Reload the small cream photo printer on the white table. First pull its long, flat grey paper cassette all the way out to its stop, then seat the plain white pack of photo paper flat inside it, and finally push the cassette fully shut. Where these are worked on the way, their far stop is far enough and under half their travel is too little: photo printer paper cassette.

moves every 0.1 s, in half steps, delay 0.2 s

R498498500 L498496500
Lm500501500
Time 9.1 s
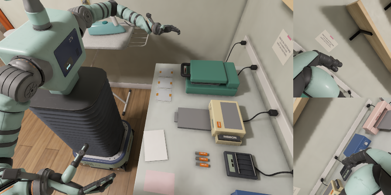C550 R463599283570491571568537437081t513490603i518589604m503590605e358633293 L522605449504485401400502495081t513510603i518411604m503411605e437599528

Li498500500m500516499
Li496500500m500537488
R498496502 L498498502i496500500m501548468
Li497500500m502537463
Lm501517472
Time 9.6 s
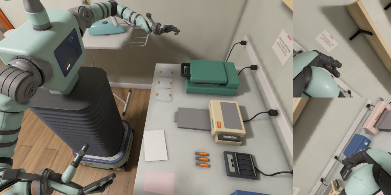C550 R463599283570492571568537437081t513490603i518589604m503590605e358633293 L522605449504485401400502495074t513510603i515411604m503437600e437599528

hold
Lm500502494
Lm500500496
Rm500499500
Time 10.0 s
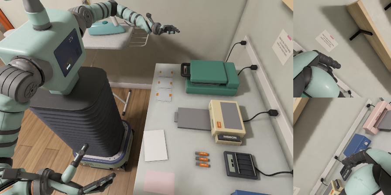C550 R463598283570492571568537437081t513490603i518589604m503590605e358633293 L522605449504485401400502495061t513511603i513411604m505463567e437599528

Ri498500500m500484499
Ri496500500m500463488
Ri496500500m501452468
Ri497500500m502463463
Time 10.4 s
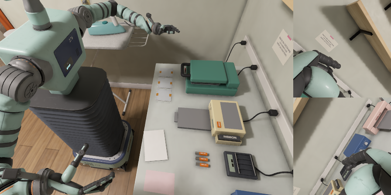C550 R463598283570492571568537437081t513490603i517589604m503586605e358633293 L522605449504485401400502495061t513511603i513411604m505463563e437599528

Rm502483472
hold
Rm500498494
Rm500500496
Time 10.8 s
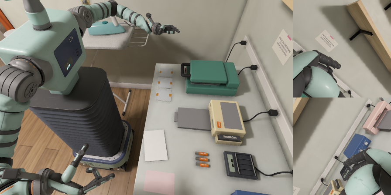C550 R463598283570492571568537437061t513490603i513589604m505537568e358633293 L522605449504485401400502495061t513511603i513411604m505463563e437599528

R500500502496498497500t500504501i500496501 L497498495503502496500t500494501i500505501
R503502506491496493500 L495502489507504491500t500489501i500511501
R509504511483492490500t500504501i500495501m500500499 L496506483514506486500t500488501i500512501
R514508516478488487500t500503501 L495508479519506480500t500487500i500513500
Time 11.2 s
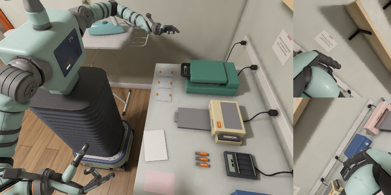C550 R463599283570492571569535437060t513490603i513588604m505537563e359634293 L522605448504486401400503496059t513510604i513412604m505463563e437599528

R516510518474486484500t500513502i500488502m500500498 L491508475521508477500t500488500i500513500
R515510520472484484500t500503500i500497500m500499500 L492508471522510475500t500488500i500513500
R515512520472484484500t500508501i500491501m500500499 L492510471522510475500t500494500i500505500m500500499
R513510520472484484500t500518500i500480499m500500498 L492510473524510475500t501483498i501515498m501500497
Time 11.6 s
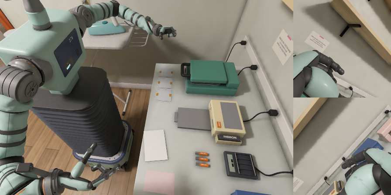C550 R466601287562498579578515439046t513499606i513578606m505537562e365639296 L521608443497501400402520504033t513492604i513431605m505463563e440599527

R513510520472484484500t499500500i500499500m500500501 L492510473524510475500t500498500i500502500m501500500
R515510520472484484500t500494499i500509499m500500501e541518510 L492510471524510475500t500498500i499501500
R515510520472486484500t500488498 L490510470524510475500m500500501
R515510520470486484500 L490510470524510475500
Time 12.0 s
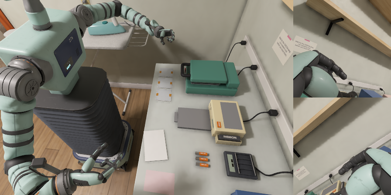C550 R470605292552509585585493448032t512508606i513569606m505536562e372643297 L520612436491520402408537516017t513482604i514441605m506463562e445599525

R515510520470484484500 L492508471524510475500i500499500
R515508522472484484500 L492508471524510475500
R515508522472484484500 L490508470524510475500
R515508520472484484500 L490508470522510475500
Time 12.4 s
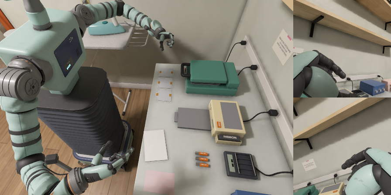C550 R473608296545521587588474461047t513498604i513580606m505537562e380645299 L518615430490537408417548528021t513484604i513438605m505463562e449597522

R513510520472486484500 L490510470522510475500
R513510522472484484500 L490510470524510475500
R515510522472484484500e538502503 L490510470524510475500
R515508522472484484500 L490510468524510475500
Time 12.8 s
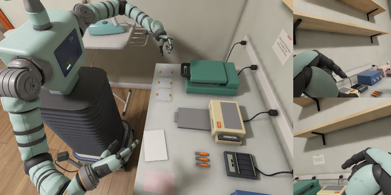C550 R477611301538535586587456479048t513498604i513580606m505537562e387646299 L517618424492554416430557544021t513484604i513437605m505463562e453595520

R515508522472486484500 L490510468524508475500
R515510522472486482500 L488510470524508473500
R513512524472484484500 L488510470524510475500
R513512524470484484500 L490510470524510475500
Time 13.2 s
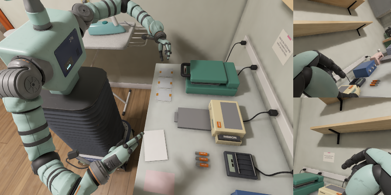C550 R480614305533549581582443500048t513498604i513580606m505537562e394646299 L515622417498569428445560559021t513484604i513437605m505463562e459591517

R515514524470484484500 L488512468524510475500
R517516524472486484500 L488512468524510475500
R517518524472486484500 L488510470524510475500
R515518524472484484500e531500510 L488512470524510475500
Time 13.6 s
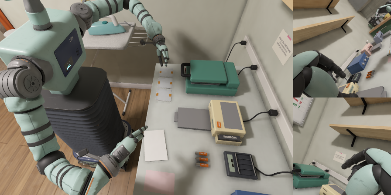C550 R484618311531562572573436524048t513498604i513580606m505537562e400645299 L513626411508580441462557573021t513484604i513437605m505463562e464584512

R515518526472484484500 L488512470524510475500
R515520526472484484500 L488512468524510475500
R515520526472484484500 L488512468524510475500
R515520526472486484500 L488512470524510475500
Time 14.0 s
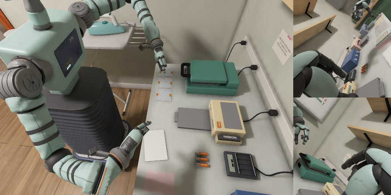C550 R488623316532572561560435546048t513498604i513580606m505537562e406646302 L512629404521587455479549585021t513484604i513437605m505463562e471574504

R515520526472486484500 L488512470524508475500
R515520526470484484500 L488512470524508475500
R515520526470484482500 L490514470524510475500
R515520526472486482500e525504524 L490518470524510475500e516454411
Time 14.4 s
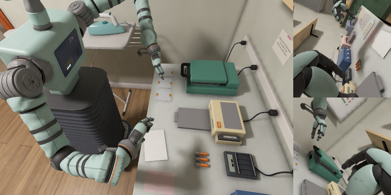C550 R493630322535581547544442568048t513498604i513580606m505537562e411646304 L510633396537588470495534594021t513484604i513437605m505463562e477561491

R514520528472486484500 L496528469524510475500e515468403
R514520528472484484500 L507540467524510475500e515488403
R515522526472484484500 L517556466521508477500e517514403
R515522526472486484500e519504523 L525566467519506480500
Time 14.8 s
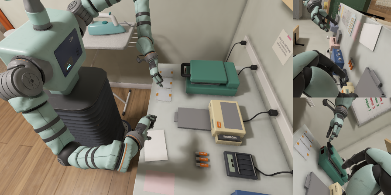C550 R497635327542585533528454584048t513498604i513580606m505537562e415646308 L510639390552583482508516598021t513484604i513437605m505463562e481552472

R516520528472486484500 L526560473514506484500
R514520528470484484500 L519544482510504489500
R515532526470484484500 L509528491505502495500
R521542521472484484500
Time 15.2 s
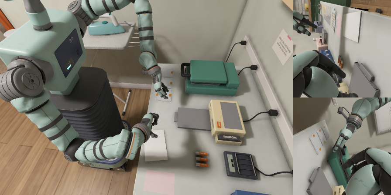C550 R500640332548585521514469594048t513498604i513580606m505537562e419647313 L515651383562578489514502599021t513484604i513437605m505463562e484557453

R528558516474486484500e512510546
R531572508476488485500e504508533
R526566503481490489500e500504512
R518550498487494494500
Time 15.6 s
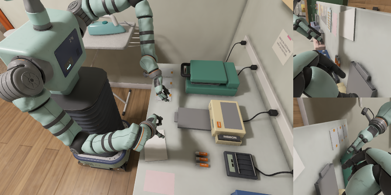C550 R507653336558581508498491600048t513498604i513580606m505537562e421649320 L517655382564576490515500599021t513484604i513437605m505463562e485560450

R510528497493498495500
R502508500496500497500
hold
R498496502
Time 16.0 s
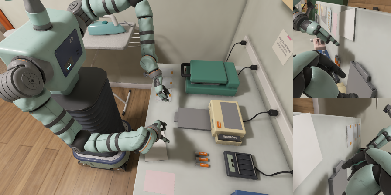C550 R511662335561579504494500600048t513498604i513580606m505537562e421650323 L517655382564576490515500599021t513484604i513437605m505463562e485560450

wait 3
R498494502 L498496502
R498492502 L497494504
R498494502
hold
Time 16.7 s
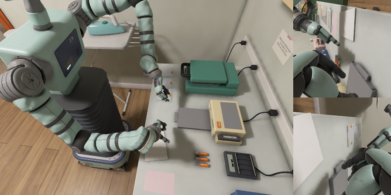C550 R511663335561579503494500600048t513498604i513580606m505537562e421650323 L517655382564576490515500599021t513484604i513437605m505463562e485560450

L498498500
R498502500 L499500496
R503518496 L498506482
R505536493e499498496 L501516464500500498500
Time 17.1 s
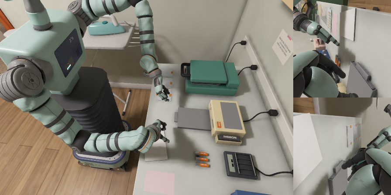C550 R511662335561579503494500600048t513498604i513580606m505537562e421650323 L517655382564576490515500599021t513484604i513437605m505463562e485560451

R505542493e494498487 L505528446
R503538492 L509534435
R499532496 L516540442
R494524501 L524542455498500498500
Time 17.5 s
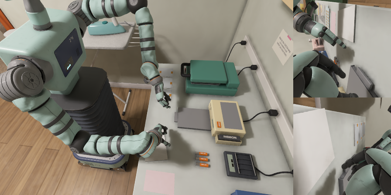C550 R512671334561579503494500600048t513498604i513580606m505537562e420650322 L518660373564576490515500599021t513484604i513437605m505463562e485565443

R485512506500494500500 L526534475499500496500
R477500509500488500500 L521526493e497542490
R469496508500484500500 L512520500e499532496
R467496508500480500500 L504518501e500530502
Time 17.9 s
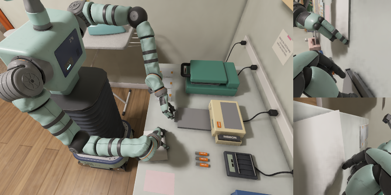C550 R510676334561579506491500600048t513498604i512580605m505537562e418651322 L524669364565575490515499599021t513484604i513437605m505463562e484577435

R466496510500480500500 L500518502e500528500
R471498508500480500500 L498514502e498520500
R477498507500482500500 L483512506e498510500
R485494506500488500500t500504500i500497500 L469510508e500500498
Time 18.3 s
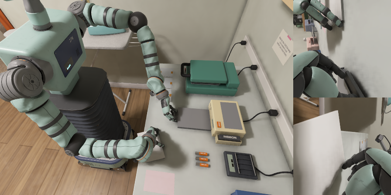C550 R503675336560579514477500597048t513498604i513580605m505537562e415651319 L525673364566574490515500599021t511484604i512438605m505463562e483582434

R497474506500494500500t500510500i500492500 L460510509501500504500e500494498
R505458505496498499500t500513500i500489500 L458510509t504500501i502501501e499492496
R493462507485498494500t500512500i500489500 L458510509503502506500e499494494
R476474511475496489500t500511500i499489500 L463508507
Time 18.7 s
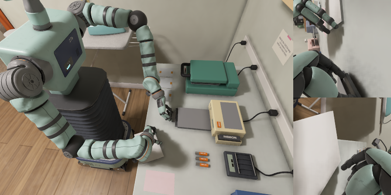C550 R501672337559579518470501595040t513504604i513575606m505537562e414651317 L519673365566574490515501599021t510484604i511437605m505463562e484581435

R468482510472496486500t500510500i499489500 L479500505t506500500
R464488509468496486500t500505500i500493499 L495490503i503501501
R460490511468496486500t502519496i503480495m500500498e462512511 L504478501t505500500i500501500
R460490511468496486500t501500500i500498500m500500501e464510515 L506480501t499500500i499500500
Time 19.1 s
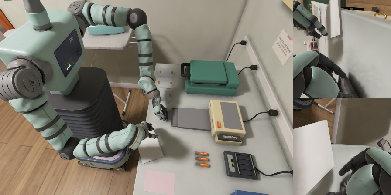C550 R496667339565575505468522592020t512517604i512562606m505537562e411652316 L514673365564576490515500599021t513484605i513437606m505463562e484579434

R460490513468496486500t500503500i500496500m500500501e464510513 L518488500500500498500i499500499
R460490513468494486500t499494502i498507502m500500501e462510511 L531498498t497500500
R460492511468494486500i499504501e462508511 L525512497
R462494509466496485500e460506511 L514522498498500498500
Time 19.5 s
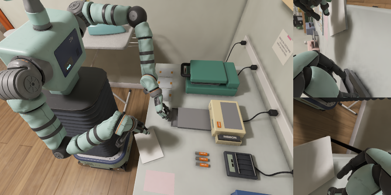C550 R488665340574566489470548582011t513522604i513555605m505536563e402654318 L517670365564576490516499599021t514484605i513438606m505463562e483576434

R462498509466496485500e458506510 L500522500
R462502511468496486500 L485520504500500500500
R462510509468496486500 L462518509501500504500
R465518507468496486500 L444510511t503500500
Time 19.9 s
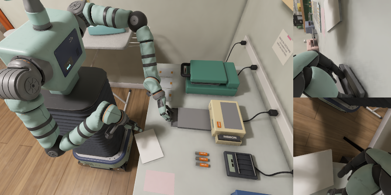C550 R481664341581554477473568568015t513520605i512558606m505537562e392656320 L521674364566575490516500599021t510484605i512438605m505463562e483582434

R467520508468496486500 L434508513501500504500t504500500e497488492
R467520506466496485500 L432508513503500506500i502501501e500494498
R467522506466496485500 L432508513503500506500t505501500e503502506
R469522508468496486500 L434508511503500506500e501504504
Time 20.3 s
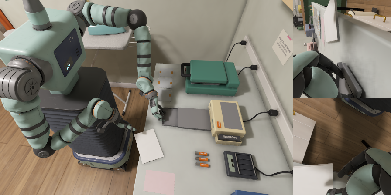C550 R472668343588536467481587545015t513520605i512558606m505537562e380655320 L509675366564576490515501599021t510484604i511437605m505463562e483580434

R473520506468496486500 L448508511t506501500e498502498
R479520503468496486500 L458508509i503501500e497502492
R496522499470496486500 L465508507503500505500t506501500
R510518497472496486500 L473506508t506500500
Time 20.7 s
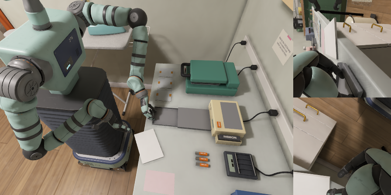C550 R466672344591519464489597524015t513520605i512558606m505537562e372653316 L498675368562578490515501599021t511484604i511437605m505463562e484579436

R512512498477496491500 L485494506t507500500
R508508501485498494500 L495480505t508504501i504497501
R502502500 L495462507t507511500i504490500
L492446515t504518500i501484500e499450508
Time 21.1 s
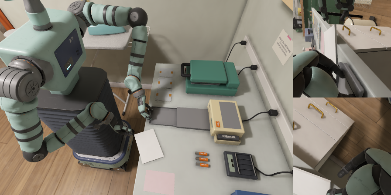C550 R468677344594502465499600501015t513520605i512558606m505537562e373653315 L494674369561579491515500599022t513484604i513437605m505463562e484578435

R498498502500500500500 L495442538t498518499i498483499e502444529
R500498502 L500446563t495512500e506446557
L502446577t495505500e504446571
L501444583i499499500e498446574
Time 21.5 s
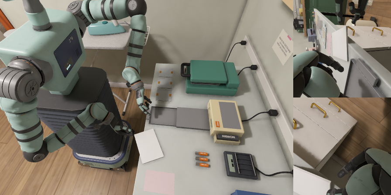C550 R468677344594500465500600500015t513520605i512558606m505537562e374653315 L493663374561579491515500599048t517502604i514420605m505463562e484568439

L497448578500500502500t498499500
L497454568e491462582
L499464552e493478570
L499474536e491488551
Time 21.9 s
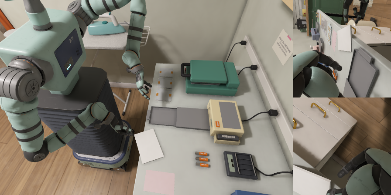C550 R468677344594500465500600500015t513520605i512558606m505537562e374653315 L493652391560579490515500599051t513504605i513417605m505463562e484556456

L500488518e495494522
Le499496506
hold
hold
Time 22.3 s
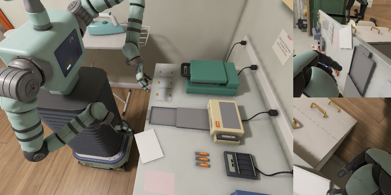C550 R468677344594500465500600500015t513520605i512558606m505537562e374653315 L493648398560580491515500599051t513504604i513418605m505463562e482553467

hold
hold
R498498500
R498500500
hold
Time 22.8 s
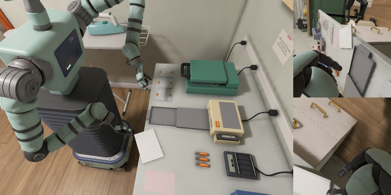C550 R468677344594500465500600500015t513520605i512558606m505537562e374653315 L493648398560580491515500599051t513504604i513418605m505463562e482553467

R498498500
L498496502
Lt500499500i500501500
L498504488t500494500i500507500
L498516467t500488500i500512500
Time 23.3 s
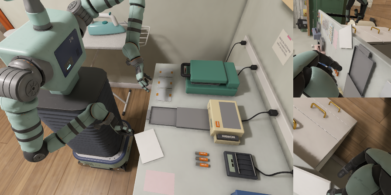C550 R468677344594500465500600500015t513520605i512558606m505537562e374653314 L493648398560580491515500599051t513504604i513418605m505463562e482553467

L497530445t500488500i500512500
L498540427t500489500i500512500e513542421
L497544417500500498500t500490500i500505500e508546412
L497544415t500496500i500505500e501552415
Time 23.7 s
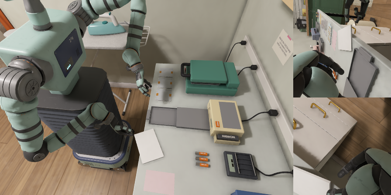C550 R468677344594500465500600500015t513520605i512558606m505537562e374653314 L494653389560580491515500599034t513493605i513430605m505463562e484557460

L496538429t500498500i500504500e497546433
L495526449498502498500t500498500e495534451
L498516471t500497500i500504500
Lt501486497i501514497m500500498
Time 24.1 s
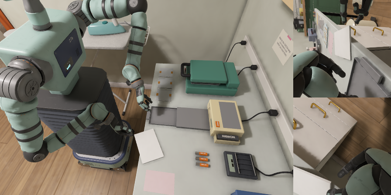C550 R468677344594500465500600500015t513520605i512558606m505537562e374653314 L493663372561579491515499599024t513487605i513436605m505463562e485567442

Lt500497500i500503500m499500500
L498496502t500501500i500497500m500500501
L504506501i499492501
L516520498
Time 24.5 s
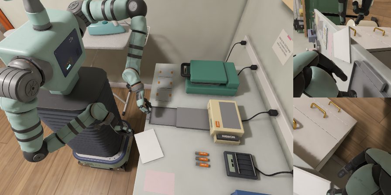C550 R468677344594500465500600500015t513520605i512558606m505537562e374653314 L494664369561579491516500599013t513479604i513444605m505463561e484569438

L520528499
L520530499500500498500t500501500
L516530500
L508526501
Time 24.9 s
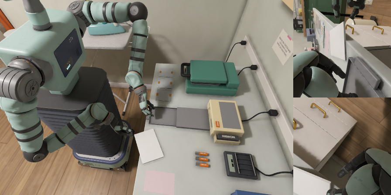C550 R468677344594500465500600500015t513520605i512558606m505537562e374653314 L497669369561579491516500599020t513483604i513438605m505463563e485574438

L496520501
L484516502e499516496
L475510505e499510496
L469508508499500504500e499508496
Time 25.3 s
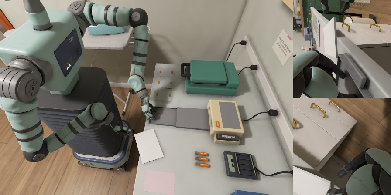C550 R468677344594500465500600500015t513520605i512558606m505537562e374653314 L499675369562578491516500599021t511484604i512438605m505463563e485580438

L471508506501500504500e499506496
L471508506t504500501i502501501e499506496
L479500505e499498496
L495488503t505501501i503501501
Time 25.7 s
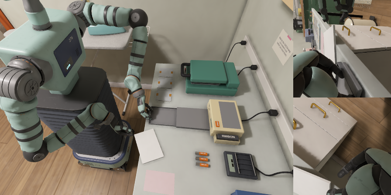C550 R468677344594500465500600500015t513520605i512558606m505537562e374652314 L493675369562578490515501599022t510484604i511436605m505463563e485581438

L503470505t505507500i503494500
L499450508t503515500i502487500
L495444525t500517499i500483499
L497444552t498515499i499486499e504444543
